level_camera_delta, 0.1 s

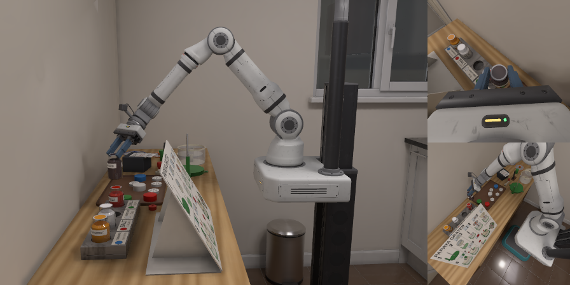R -350 305 1340, -45 65 -61, -80 1 60, 39. Base. Camera 513, 0 19 98, 100 -1 0

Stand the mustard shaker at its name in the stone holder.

R510486442500483500490 B500500500
